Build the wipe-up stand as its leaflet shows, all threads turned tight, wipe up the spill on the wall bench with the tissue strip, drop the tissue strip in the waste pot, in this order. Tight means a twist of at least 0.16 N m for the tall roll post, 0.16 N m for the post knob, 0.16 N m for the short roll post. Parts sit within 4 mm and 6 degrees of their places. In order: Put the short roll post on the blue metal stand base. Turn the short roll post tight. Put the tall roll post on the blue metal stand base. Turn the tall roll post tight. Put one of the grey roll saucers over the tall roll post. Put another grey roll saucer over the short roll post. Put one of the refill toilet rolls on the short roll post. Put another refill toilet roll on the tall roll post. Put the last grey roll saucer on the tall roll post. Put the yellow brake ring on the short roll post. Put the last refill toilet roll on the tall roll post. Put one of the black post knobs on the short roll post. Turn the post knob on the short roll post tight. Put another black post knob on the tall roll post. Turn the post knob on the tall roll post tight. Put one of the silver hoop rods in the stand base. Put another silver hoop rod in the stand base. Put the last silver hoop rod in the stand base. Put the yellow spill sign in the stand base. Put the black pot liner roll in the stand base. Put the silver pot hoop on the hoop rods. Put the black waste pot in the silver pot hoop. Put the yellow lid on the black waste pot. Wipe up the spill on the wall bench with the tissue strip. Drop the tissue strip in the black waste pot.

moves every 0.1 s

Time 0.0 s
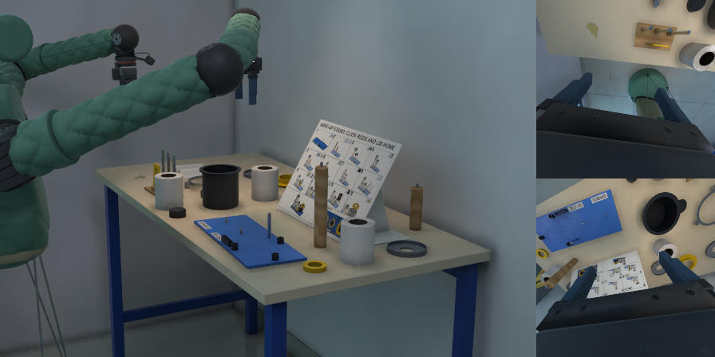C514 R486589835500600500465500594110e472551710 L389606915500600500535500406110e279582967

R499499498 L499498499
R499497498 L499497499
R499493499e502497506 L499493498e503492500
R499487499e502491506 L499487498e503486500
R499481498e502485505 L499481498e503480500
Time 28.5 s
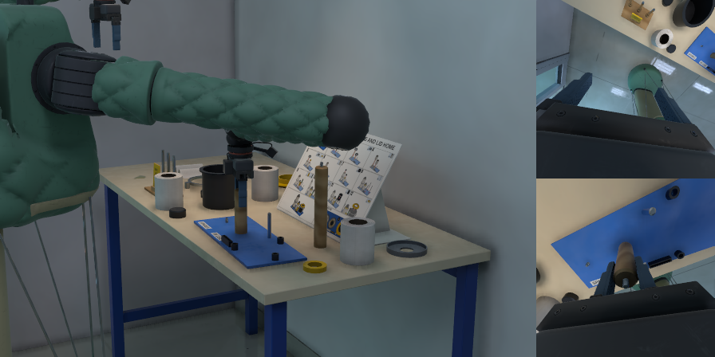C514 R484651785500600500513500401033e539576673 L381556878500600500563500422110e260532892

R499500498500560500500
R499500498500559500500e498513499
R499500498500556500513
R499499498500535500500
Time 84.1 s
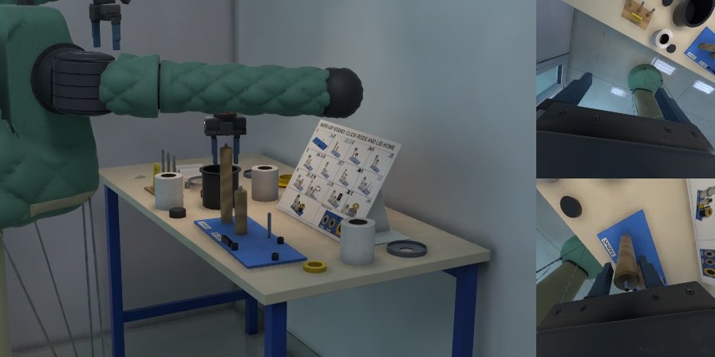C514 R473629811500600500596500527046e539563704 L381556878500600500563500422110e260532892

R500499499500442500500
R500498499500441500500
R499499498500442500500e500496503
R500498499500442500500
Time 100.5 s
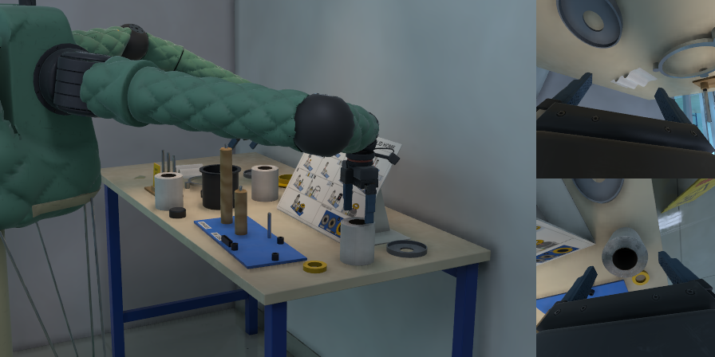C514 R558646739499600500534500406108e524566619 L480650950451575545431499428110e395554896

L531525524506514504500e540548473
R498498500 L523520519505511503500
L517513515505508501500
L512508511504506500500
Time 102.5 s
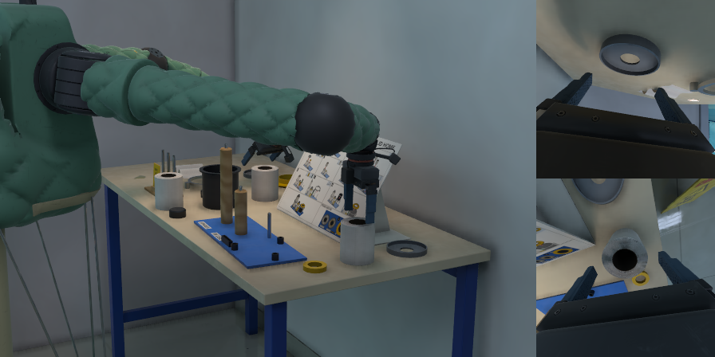C514 R558646739500600500534500406108e524565619 L493661960458568560418500442110e408569887

L498503501
L497508502
L497517502
L498521501
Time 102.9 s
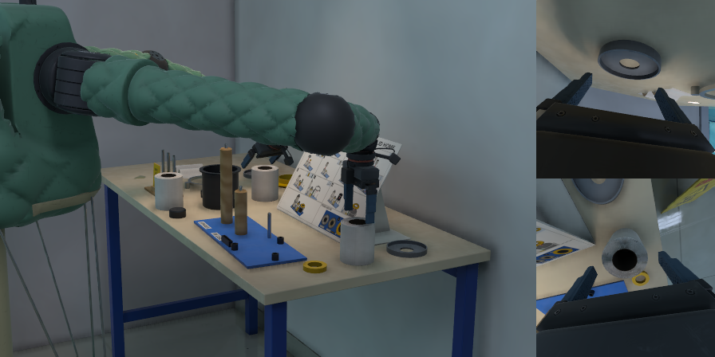C514 R558646739500600500534500406108e524565619 L493665961458568560418500442110e408572886

L498520500
L497513500
hold
hold
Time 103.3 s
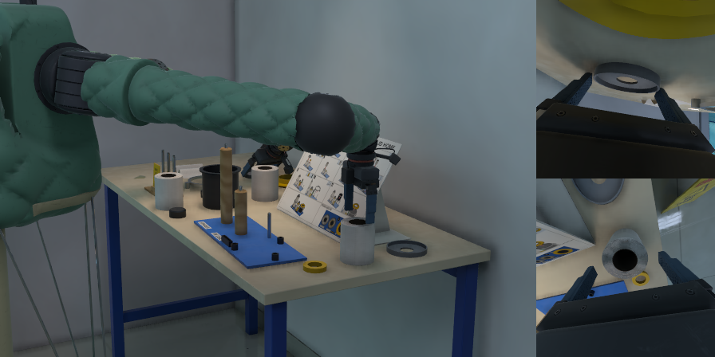C514 R558646739500600500534500406108e524565619 L493672961458568560418500442110e410577884

L498498500
L498499500500500500460
L499499499500500500460
L499498499500500500460
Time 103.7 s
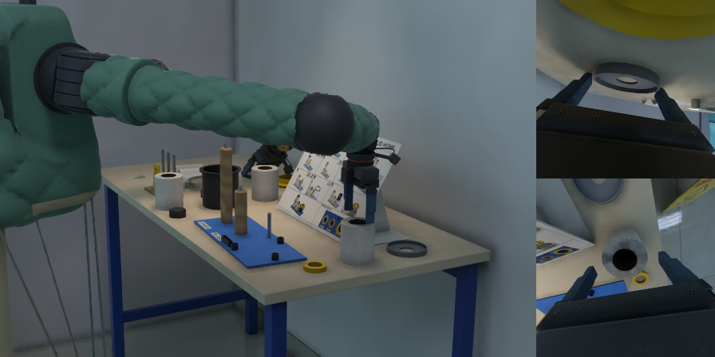C514 R558646739500600500534500406108e524565619 L493672961458568560418500442109e410577884

L498498500500500500460
L498498500500500500490
L498498500500500500490
L498498499500500500490
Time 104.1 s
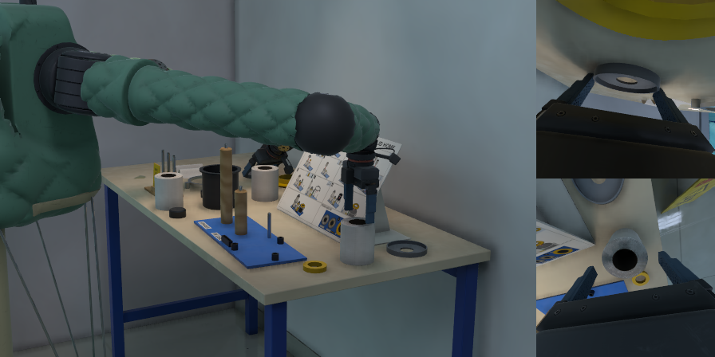C514 R558646739500600500534500406108e524565619 L493672961457568560418500442103e410577884

hold
hold
hold
hold
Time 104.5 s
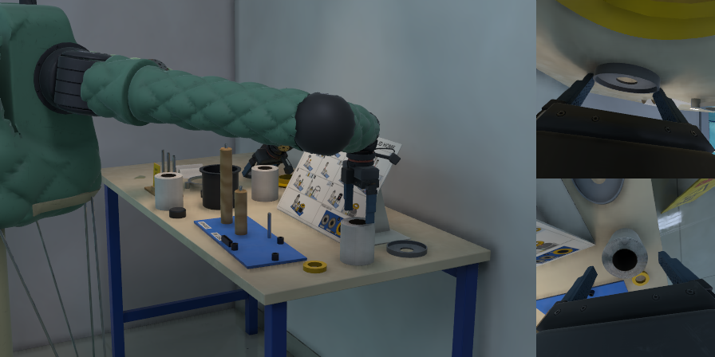C514 R558646739500600500534500406108e524565619 L493672961457568559419500442103e410577884

hold
L498487498e511500492
L497474495500498500500e507491496
L496462485500494499500e503485501
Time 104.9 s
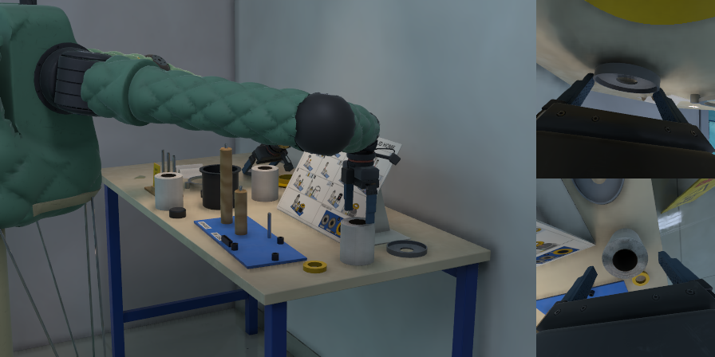C514 R558646739500600500534500406108e524565619 L493667960457568560419500442103e409572885

L493459474500491500500e501482501
L492461462500490500500
L491465453500489500500
L490472447500488500500
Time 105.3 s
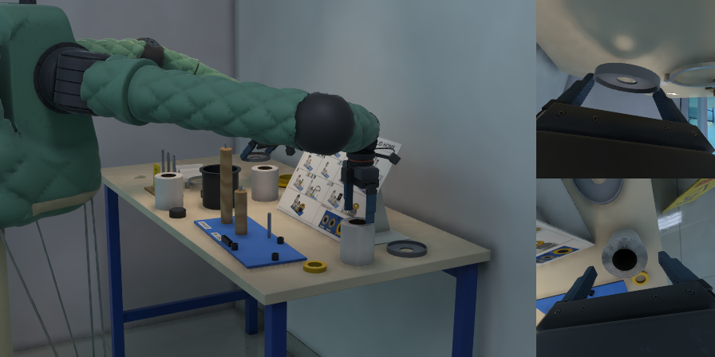C514 R558646739500600500534500406108e524565619 L490652946450568554427501432103e404560890

Re504503508 L490475444499488501500e504489498
L489479444499489501500e506492497
Re504503508 L490478443499489501500e505493497
L489479443499488500500e505497497
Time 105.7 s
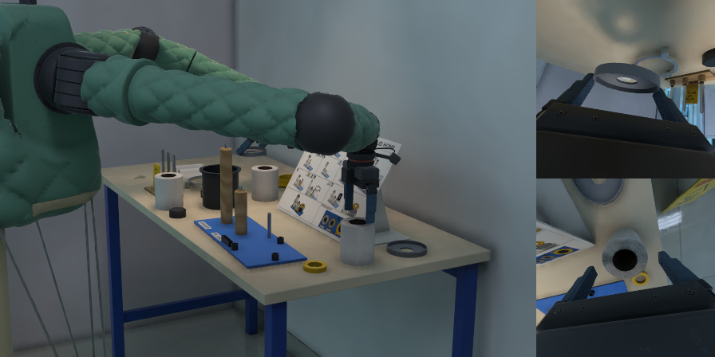C514 R558646739500600500534500406108e524565619 L487643923443568546438501421103e401553892

L490480443499488500500e507495495
L490480443500489500500e513485491
L491479441500489501500e518476486
L490478442499488501500e517476486
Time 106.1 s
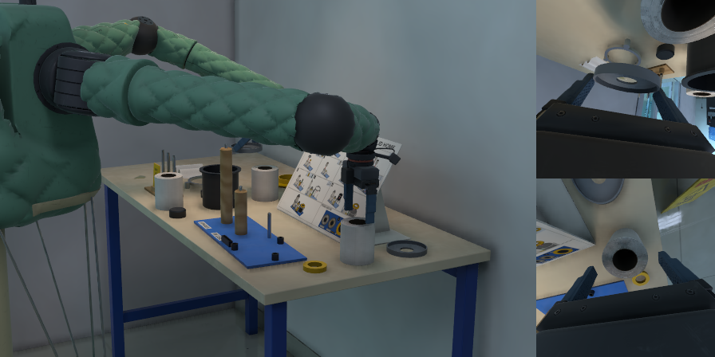C514 R558646739500600500534500406108e524565619 L483635900437568537451501413103e402544891

L491479442499488500500e514483488
L490479442499488500500e515479486
L490480442499489500500e516483486
L491478443500489500500e514485487
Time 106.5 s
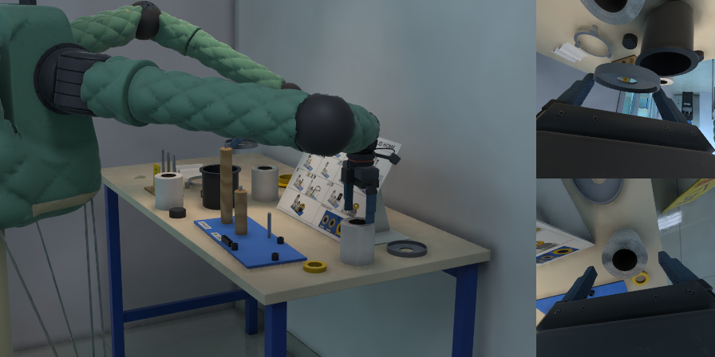C514 R558646739500600500534500406108e524565619 L480627876432568526465501406103e405533887

L491479442500488500500e516482484
L491479443499488500500e516481483
L491479441499488500500e514485485
L491479442499489500500
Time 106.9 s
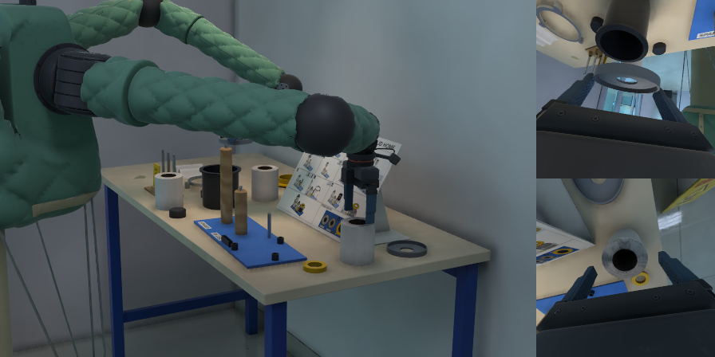C514 R558646739500600500534500406108e524565619 L477618853428568515480501402103e408524882

L491479442499489500500
L491479441499489500500e512496489
L491480443500489500500e514495487
L492483446500489500500e514496487
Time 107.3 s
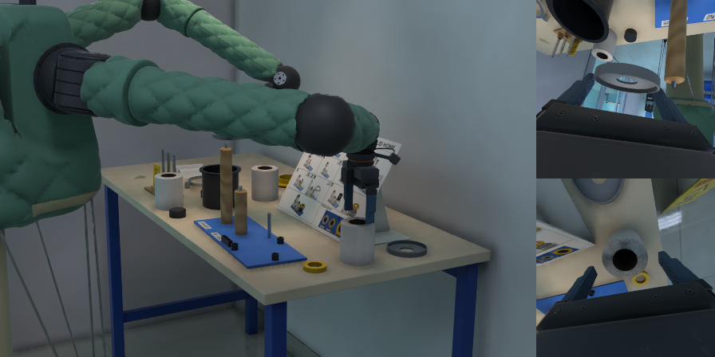C514 R558646739500600500534500406108e524565619 L474610829427569504495501400103e410519879

L492488451499490500500e513500489
L494496461499492500500e513505491
L496502472499494500500e513509492
L497506482499495500500
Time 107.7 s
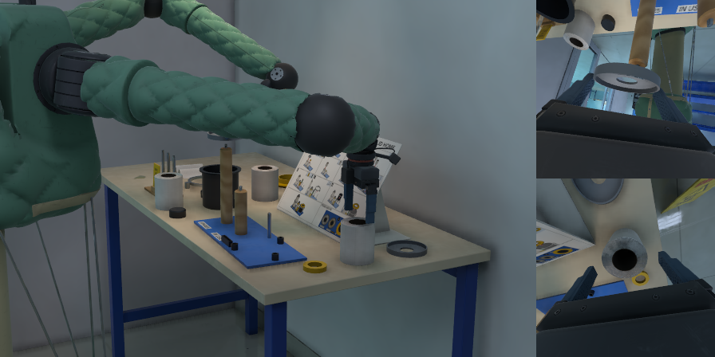C514 R558646739500600500534500406108e524565619 L472608813427568496506500400103e413518876

L497505490
L498502495
L498500498
hold
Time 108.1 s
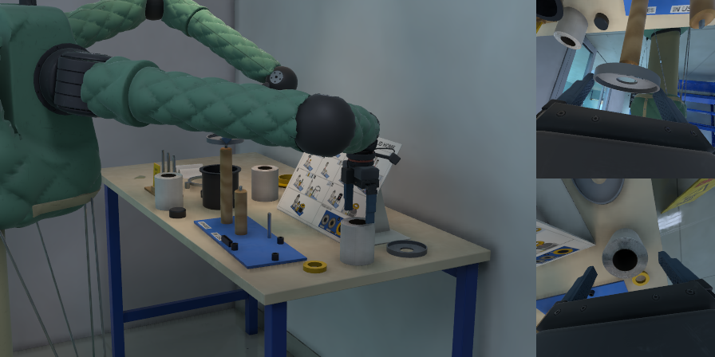C514 R558646739500600500534500406108e524566619 L471610810427568494509500400103e414519876

hold
hold
hold
L498498500
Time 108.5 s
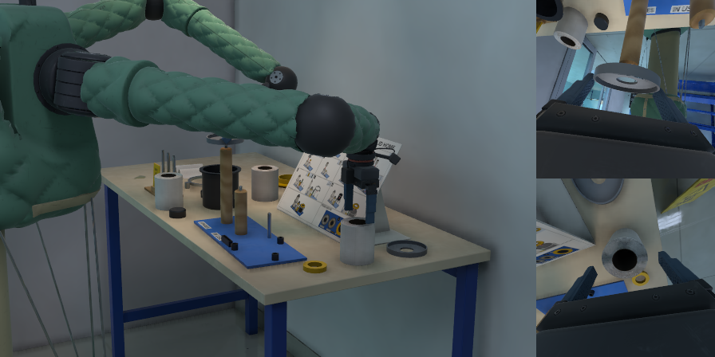C514 R558646739500600500534500406108e524566619 L471610810427568494509500400103e414519876

hold
hold
L498498500
hold
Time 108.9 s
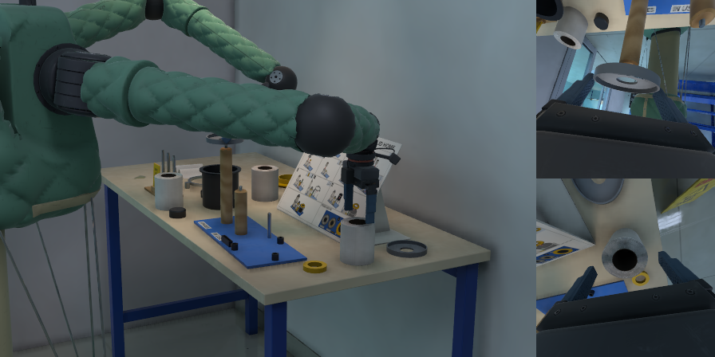C514 R558646739500600500534500406108e524566619 L471610810427568494509500400103e414519876

hold
hold
hold
hold
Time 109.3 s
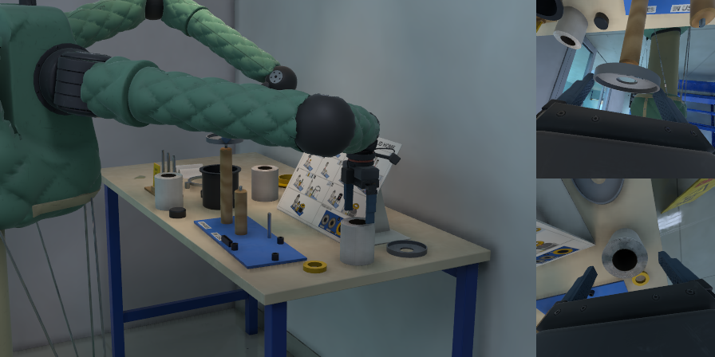C514 R558646739500600500534500406108e524566619 L471610810427568494509500400103e414519876

hold
hold
L499501501
L500504502
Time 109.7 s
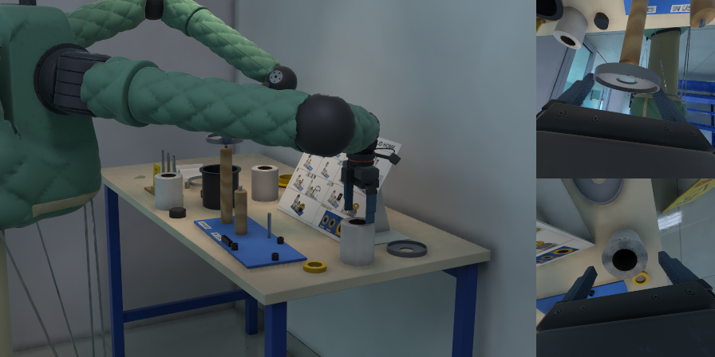C514 R558646739500600500534500406108e524566619 L471610810427568494509500400103e414519876

L500509502
L499514501
L498523500e512518496
L498530500e514522495
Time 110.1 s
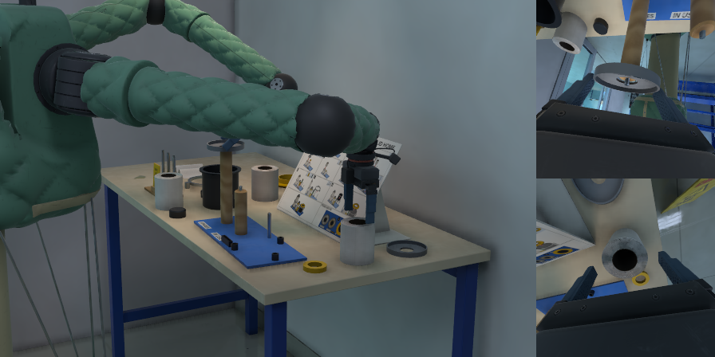C514 R558646739500600500534500406108e524565619 L472617811427568494509500400103e415523876

L499535500e514525495
L499536500
L498536500
L498535501
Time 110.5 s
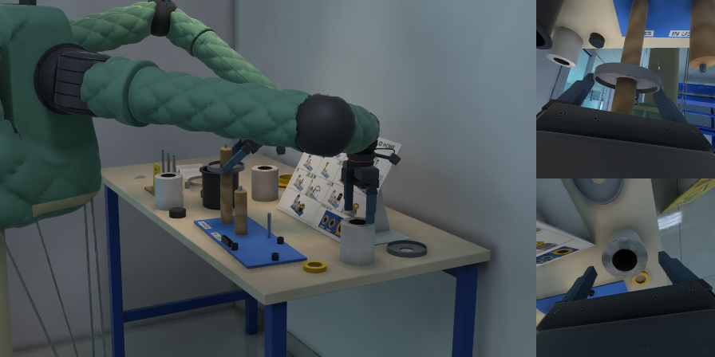C514 R558646739500600500534500406108e524565619 L472632810427568494509500400103e419532876

L498536501e513528494
L499535500e513525492
L498535500e513528492
L498536500e511529493
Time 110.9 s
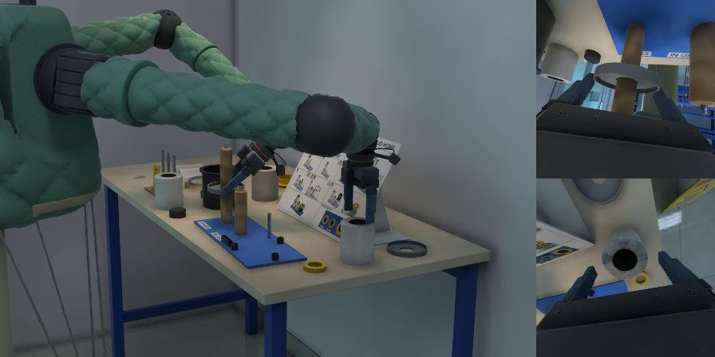C514 R558646739500600500534500406108e524566619 L472647810427568494509500400103e422541874

L499535501e512530492
L499536500e512531491
L499533500e511530491
L498531500e510529491
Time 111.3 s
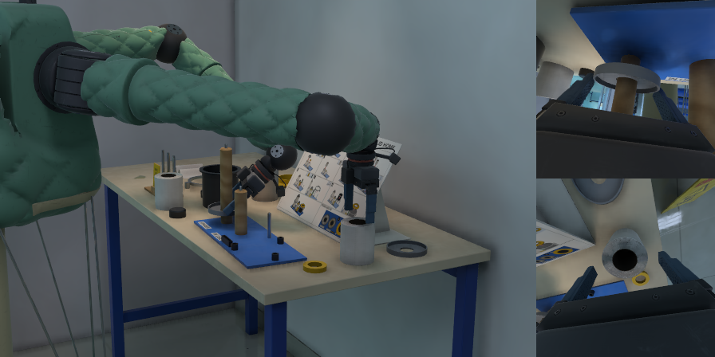C514 R558646739500600500534500406108e524565619 L472662810427568494509500400103e425552872

L498521501e508520493
L498513500
L499504501
hold
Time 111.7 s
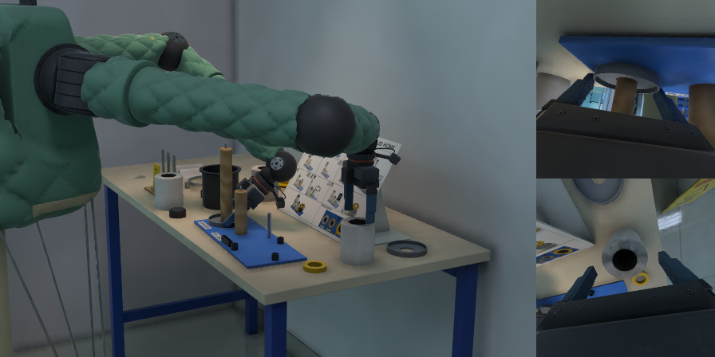C514 R558646739500600500534500406108e524565619 L472669811427568494509500400103e426556871

hold
hold
L498500500500500500510
hold
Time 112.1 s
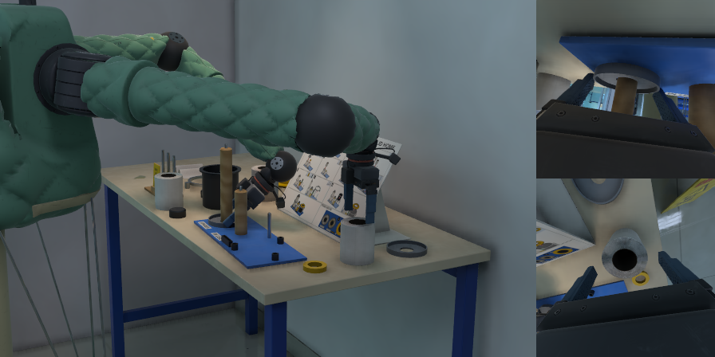C514 R558646739500600500534500406108e524566619 L472669811427568494509500400103e426556871

hold
hold
L499498500
hold
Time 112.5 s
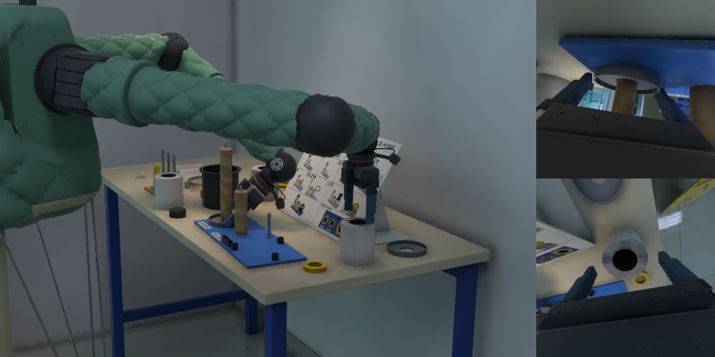C514 R558646739500600500534500406108e524566619 L472669811427568494509500400110e426556871

hold
hold
L506489501
L514479501500499500500
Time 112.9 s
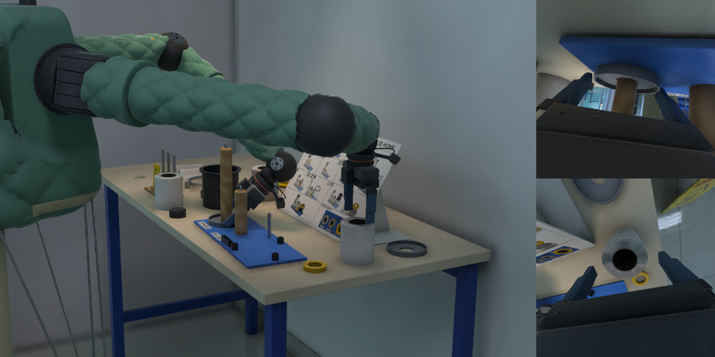C514 R558646739500600500534500406108e524566619 L472668811427568494509500400110e427556871

L519466501500497500500e505489494
L518459503500493500500e501484498
L515450509500486500500e492479507
L509448517500479500500e480478518
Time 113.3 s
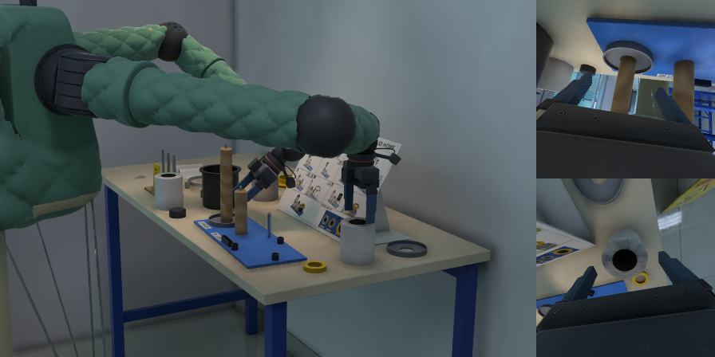C514 R558646739500600500534500406108e524565619 L480652812428568486519500402110e425547873

L506458530500476500500
L509469542500476500500
R499498500 L512480549500476500500e472512525
L514488553500476500500e473523524
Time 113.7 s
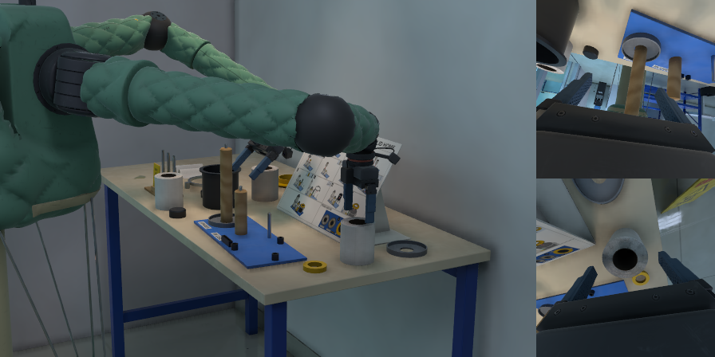C514 R558645739500600500534500406108e524565619 L485639828437568463551500414110e411542884

L515494553500477500500
L518496552500477500500
L523495550500476500500
Re503502505 L527496550500476500500e495528505
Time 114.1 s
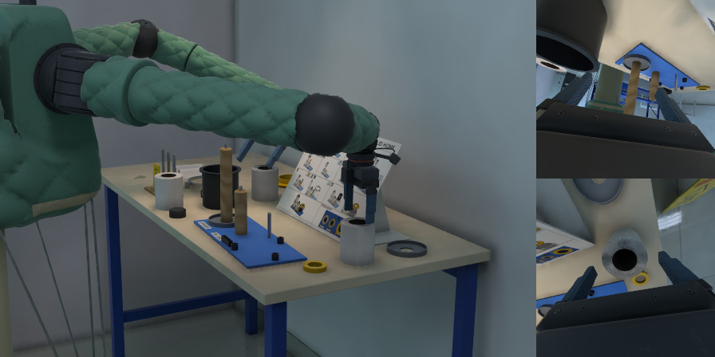C514 R558646739500600500534500406108e524565619 L493637850453568444577500436110e401549892

L531496546500477500500
L535496547500476500500
L538495542500477499500e513531491
L541497540501477499500e520532486
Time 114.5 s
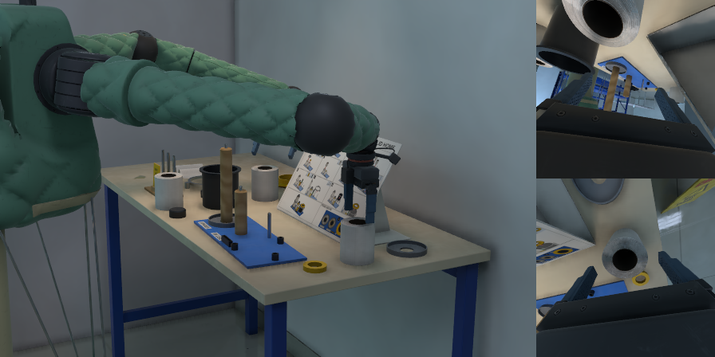C514 R558646739500600500534500406108e524565619 L507635869474568431594500465110e400558893

L544500540501476499500e526538481
L544504537501476499500
L539519532500476500500e531543472
L533532526500476500500
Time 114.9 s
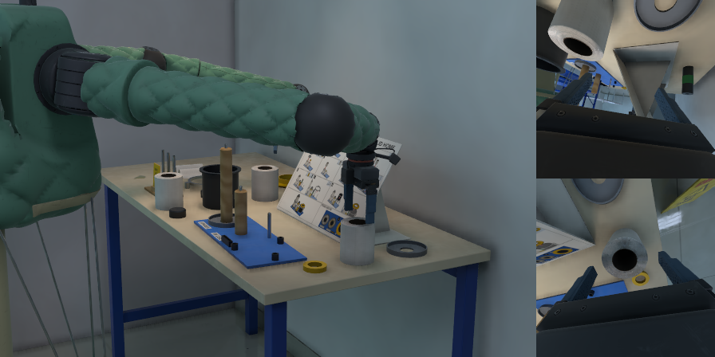C514 R558646739500600500534500406108e524565619 L525638885498568427600500498110e407570887

L522544517500478499500
L514543510501480499500
L507538504501483499500
L504528501501487499500
